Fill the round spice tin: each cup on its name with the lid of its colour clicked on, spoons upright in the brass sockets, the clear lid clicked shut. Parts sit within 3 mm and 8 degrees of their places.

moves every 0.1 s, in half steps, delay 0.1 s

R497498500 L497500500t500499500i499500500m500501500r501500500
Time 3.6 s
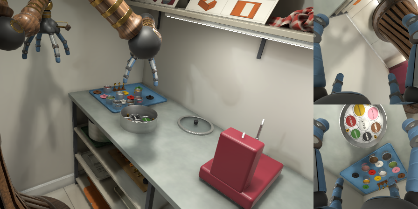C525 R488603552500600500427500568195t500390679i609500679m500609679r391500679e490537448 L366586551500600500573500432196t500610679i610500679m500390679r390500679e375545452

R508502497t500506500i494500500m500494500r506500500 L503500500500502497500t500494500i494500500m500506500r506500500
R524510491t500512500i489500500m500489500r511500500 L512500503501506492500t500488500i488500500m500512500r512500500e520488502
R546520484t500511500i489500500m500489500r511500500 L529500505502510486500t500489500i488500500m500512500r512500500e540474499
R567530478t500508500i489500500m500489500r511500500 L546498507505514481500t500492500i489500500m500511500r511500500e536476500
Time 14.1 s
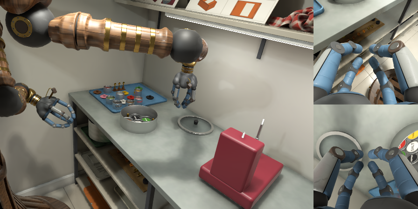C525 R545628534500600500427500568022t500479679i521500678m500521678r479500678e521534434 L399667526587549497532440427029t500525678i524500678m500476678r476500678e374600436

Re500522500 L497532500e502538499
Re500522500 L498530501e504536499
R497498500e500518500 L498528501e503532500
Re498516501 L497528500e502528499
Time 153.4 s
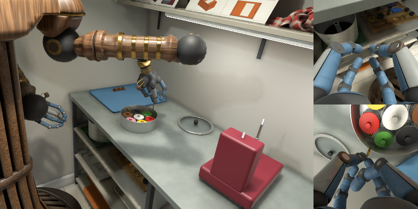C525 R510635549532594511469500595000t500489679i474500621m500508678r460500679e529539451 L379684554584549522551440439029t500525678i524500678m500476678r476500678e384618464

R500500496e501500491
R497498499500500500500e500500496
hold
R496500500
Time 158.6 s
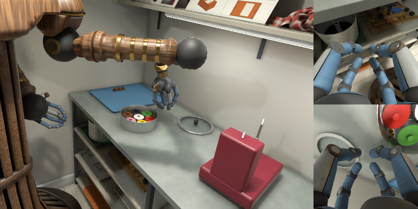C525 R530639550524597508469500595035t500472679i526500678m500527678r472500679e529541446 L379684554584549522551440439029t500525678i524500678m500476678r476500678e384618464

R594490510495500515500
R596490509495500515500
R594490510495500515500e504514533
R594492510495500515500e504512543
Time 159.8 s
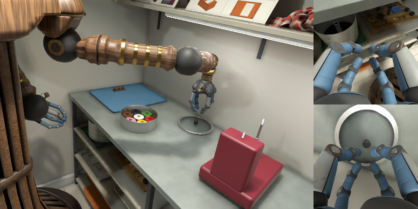C525 R577642555500600500468500595035t500472679i527500679m500527678r472500679e530552463 L379684554584549522551440439029t500525678i524500678m500476678r476500678e384618464

hold
R494512496e500502506
R493528492 Le502498499
R490546491e500528500
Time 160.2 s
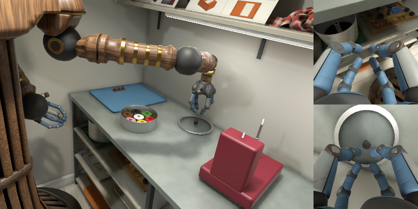C525 R576644554500600500468500595035t500472679i527500679m500527678r472500679e530551463 L379683554584549522551440439029t500525678i524500678m500476678r476500678e384617464

R489560489e499534498
R493554494e498532507
R495550498
R496534500
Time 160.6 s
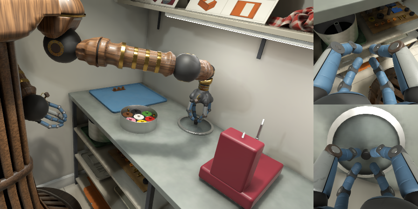C525 R575657553500600500468500595035t500472679i527500679m500527678r472500679e530558462 L379683554584549522551440439029t500525678i524500678m500476678r476500678e384618464

R497522499
R497508499500500500500
hold
hold
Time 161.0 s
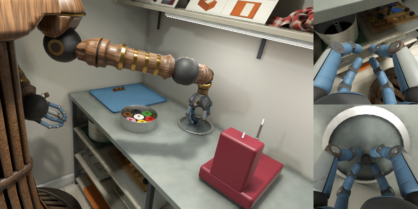C525 R575661553500600500468500595035t500472679i527500679m500527678r472500679e529562463 L379684554584549522551440439029t500525678i524500678m500476678r476500678e384618464

hold
hold
hold
R497494499
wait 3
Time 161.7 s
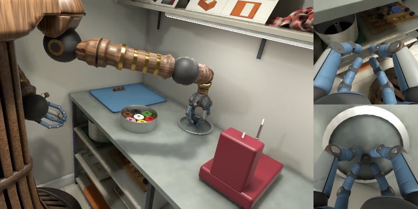C525 R575661553500600500468500595035t500472679i527500679m500527678r472500679e529561463 L379684554584549522551440439029t500525678i524500678m500476678r476500678e384618464

R498500501t500505500i495500500m500496500r505500500
hold
R496500500t500505500i495500500m500496500r506500500
Rt500505500i495500500m500495500r506500500
Rt500503500i495500500r506500500
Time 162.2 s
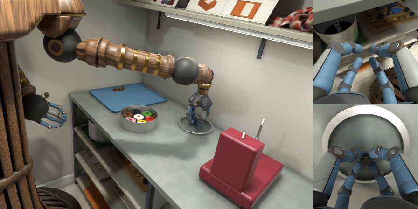C525 R575661553500600500468500595027t500477679i523500679m500524679r477500679e529562463 L379684554584549522551440439029t500525678i524500678m500476678r476500678e384618464

Rt500499499i499500499m500495500r506500499
Rt500502499i497500499m500499500r503500499
Rt500510495i487500493m500490494r513500493
Rt500517492i476500487m500480488r522501487
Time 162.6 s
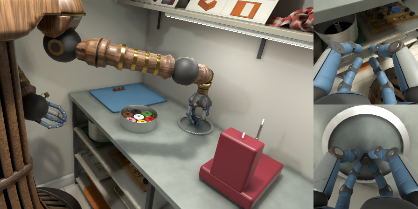C525 R575661553500600500468500595022t500478679i522500680m500520679r480500680e529562463 L379684554584549522551440439029t500525678i524500678m500476678r476500678e384618464

R497494499t500521488i469500480m500473482r530500480
R497478499i470499481
R497456499m500473483
R497432499r528499482e503462497
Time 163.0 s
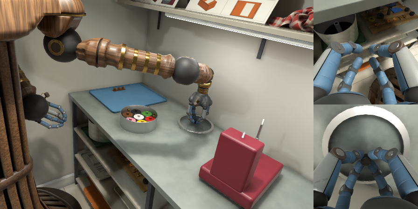C525 R575659553500600500468500595019t500481678i520501679m500519678r482500679e529561463 L379684554584549522551440439029t500525678i524500678m500476678r476500678e384618464

R497414497e504450499
R490418497 Le502498499
R480436497
R450456494e500474478 Le503504497
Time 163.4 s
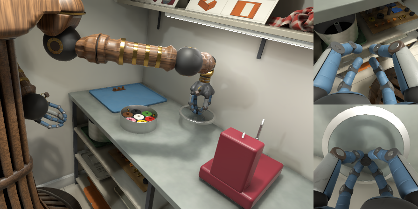C525 R573643553501600500468500595019t500481678i520501679m500519678r482500679e530551460 L378684554584549522551440439029t500525678i524500678m500476678r476500678e384617465

R425466489e499466470
R403482484 Le502498499
R393490484
R391496485
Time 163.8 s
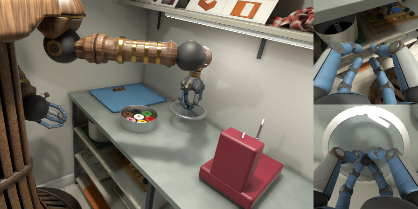C525 R556637550501600500468500595019t500481678i520501679m500519678r482500679e530545453 L379683554584549522551440439029t500525678i524500678m500476678r476500678e384619464

R391500485
R391498485
R391498485e498494490
R391498485e499492496
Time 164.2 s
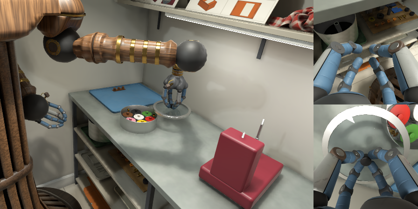C525 R533637547501600500468500595019t500481678i520501679m500519678r482500679e529543446 L379684554584549522551440439029t500525678i524500678m500476678r476500678e384618464

R391498485e499496498
R390500483e500502500
R393498484e500502511
R400500486e500504517
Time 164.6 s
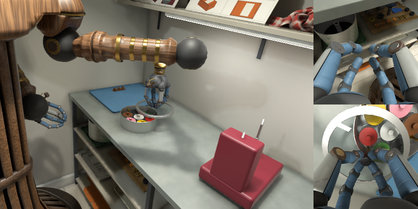C525 R509637544501600500468500595019t500481678i520501679m500519678r482500679e529541445 L379684554584549522551440439029t500525678i524500678m500476678r476500678e384618464

R409502487
R432504490
R457506494
R477504496
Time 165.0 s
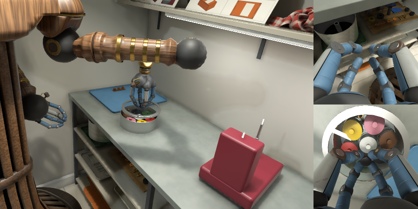C525 R492638541501600500468500595019t500481678i520501679m500519678r482500679e529542448 L379684554584549522551440439029t500525678i524500678m500476678r476500678e384618464

Ri470498481m501473483r528498482
hold
hold
R500510500
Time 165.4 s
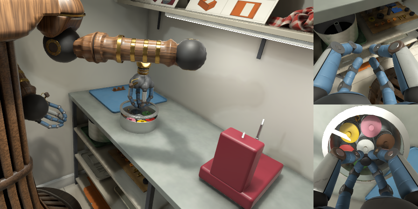C525 R490639541500600500468500595019t500481678i520501679m500519678r482500679e529543448 L379684554584549522551440439029t500525678i524500678m500476678r476500678e384618464

R502524499498500501500
R502524499
R499518498
R497514499
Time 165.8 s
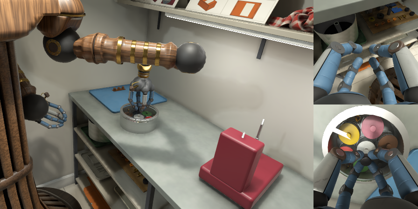C525 R491644541500600499468501595019t500481678i520501679m500519678r482500679e529546449 L379684554584549522551440439029t500525678i524500678m500476678r476500678e384618464

R496512500e501508502
R497514499e501504502
R497514499
R497518499
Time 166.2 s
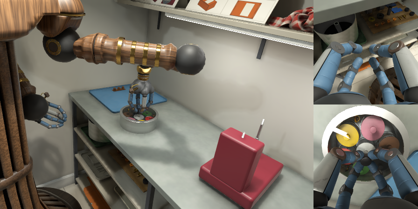C525 R491646541500600500468500595019t500481678i520500679m500519678r482500678e530547450 L379684554584549522551440439029t500525678i524500678m500476678r476500678e384618464

R497522499i471500481m500474483r529500481
R499524498
hold
hold
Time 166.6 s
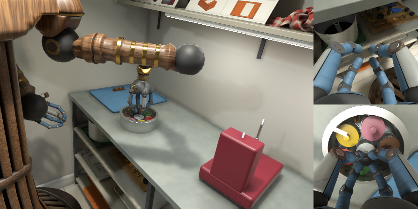C525 R491647541500600499468501595018t500481678i520501678m500519678r482500678e530548450 L378684554584549522551440439029t500525678i524500678m500476678r476500678e384618464

R497514499t500515492i477499487m500479488r522500487
R497508499t500505497i492500496m500493496r508500496
R497502499t500499500i501500500m500501500r499500500
R497498499t500499500i501500500m500501500
R497498499t500499500i501500500m500501500r498500500
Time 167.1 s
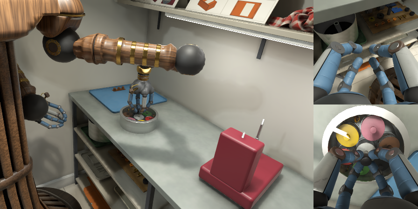C525 R491647541500600499468501595022t500479678i522501679m500521678r481500678e530548450 L379684554584549522551440439029t500525678i524500678m500476678r476500678e384618464

R497496499t500498500i502500500m500502500r498500500
Rt500495500i505500500m500505500r493500500
R497494499t500494500i506500500m500506500r493500500
R497480499t500496500i504499500
R497466499
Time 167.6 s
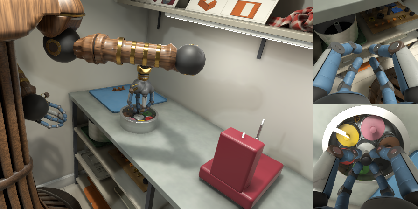C525 R491646541500600499468501595031t500474679i526501679m500525678r475500678e530547450 L379684554584549522551440439029t500525678i524500678m500476678r476500678e384618464

R497448499e498466494
R499434496e497456486
R501434487e494458479
R503440475
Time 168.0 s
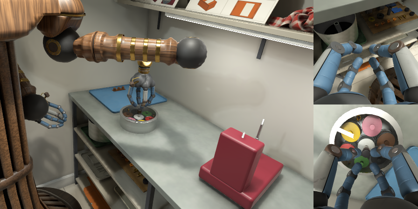C525 R491635541500600500468500595035t500472679i528500679m500528678r472500679e529540448 L379684554584549522551440439029t500525678i524500678m500476678r476500678e384618464

R509450462
R513462452
R516472442
R515482440
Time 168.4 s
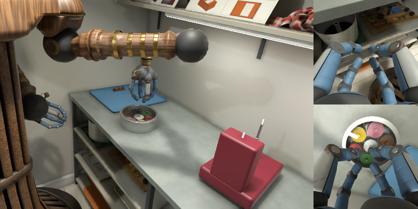C525 R493624533500600500468500595035t500472679i528500679m500528678r472500679e526533437 L379684554584549522551440439029t500525678i524500678m500476678r476500678e384618464

R511490453e483490446
R508496467e487492462
R502498484
hold
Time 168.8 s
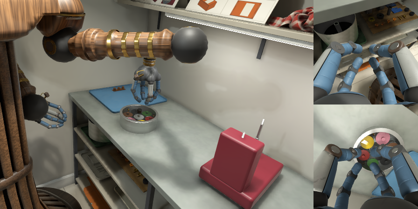C525 R496622523500600500468500595036t500472679i528500679m500528678r472500679e523531425 L379683554584549522551440439029t500525678i524500678m500476678r476500678e384618464

hold
hold
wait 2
R497500499
hold
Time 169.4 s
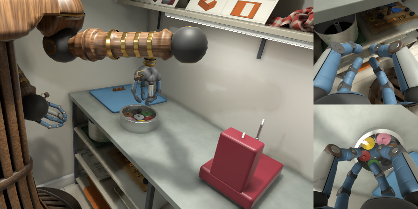C525 R497622522500600499468501595036t500472679i528500679m500528678r472500679e523530424 L379684554584549522551440439029t500525678i524500678m500476678r476500678e384618464

hold
R497498499
hold
hold
